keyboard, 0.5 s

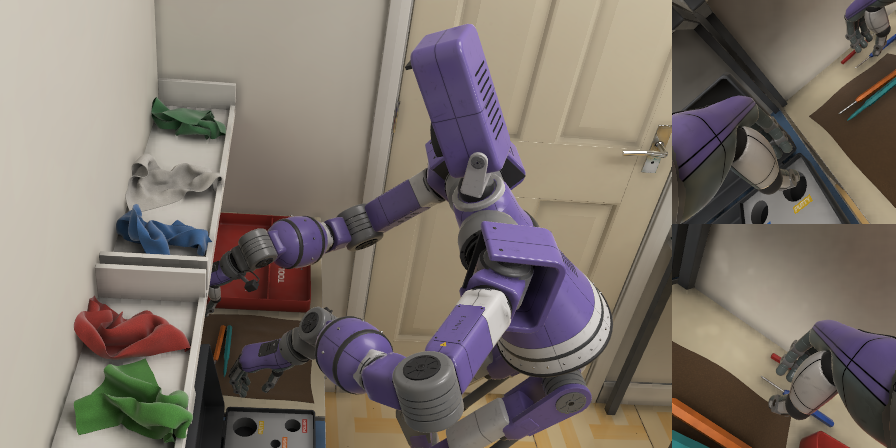R -200 1243 1321, -15 99 0, -99 -15 -3, 26, tips 15 26 124, 21 67 126, 4 67 126, -13 68 121. L -46 1182 1059, -8 100 1, 99 8 -12, 23, tips 15 -28 124, 21 -66 126, 4 -66 125, -12 -66 122. Base. Camera 1305, 6 59 80, 100 -9 0

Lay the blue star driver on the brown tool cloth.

R> a33 f13 w60 e2 l7
